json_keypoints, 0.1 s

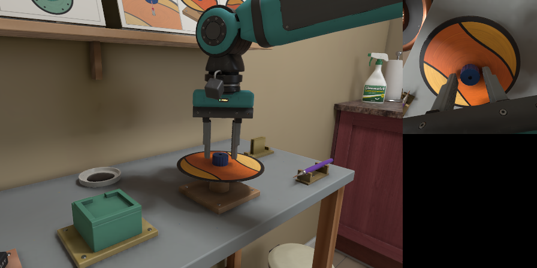R 492 259 92, 0 0 -100, 48 88 0, 42. Camera 38 544 265, 86 -45 -25, -46 -89 2
{"arm": {"points": [491.3, 259.9, 211.7, 476.9, 232.4, 91.7, 506.4, 286.5, 91.6]}}

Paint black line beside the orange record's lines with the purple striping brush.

{"arm": {"points": [487.5, 245.7, 232.3, 479.1, 219.8, 111.4, 503.7, 276.2, 113.3]}}
